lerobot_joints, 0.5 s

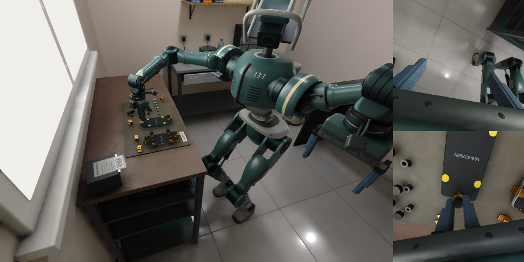R joints 90 54 -100 86 -89 80 -158, 510 -330 57, 0 0 -100, -17 99 0, 16. L joints 21 123 -7 105 124 -97 8, 304 464 318, 0 0 -100, 0 -100 0, 110. Torso joints 322. Base. Camera 736 529 649, -44 -64 -62, -84 54 4
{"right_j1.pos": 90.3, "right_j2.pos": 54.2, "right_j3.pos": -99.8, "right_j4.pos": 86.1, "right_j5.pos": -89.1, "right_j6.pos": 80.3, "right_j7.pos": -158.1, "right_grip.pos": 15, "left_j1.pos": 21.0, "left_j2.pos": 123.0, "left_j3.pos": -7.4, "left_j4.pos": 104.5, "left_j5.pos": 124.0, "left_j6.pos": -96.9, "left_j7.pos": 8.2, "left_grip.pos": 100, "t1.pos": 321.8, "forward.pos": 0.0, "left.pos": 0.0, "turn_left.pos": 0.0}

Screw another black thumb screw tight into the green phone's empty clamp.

{"right_j1.pos": 89.3, "right_j2.pos": 54.0, "right_j3.pos": -100.0, "right_j4.pos": 85.7, "right_j5.pos": -89.6, "right_j6.pos": 79.2, "right_j7.pos": -158.2, "right_grip.pos": 8, "left_j1.pos": 20.8, "left_j2.pos": 123.0, "left_j3.pos": -7.3, "left_j4.pos": 104.5, "left_j5.pos": 124.1, "left_j6.pos": -96.8, "left_j7.pos": 8.3, "left_grip.pos": 100, "t1.pos": 321.7, "forward.pos": -0.1, "left.pos": -0.1, "turn_left.pos": 0.0}
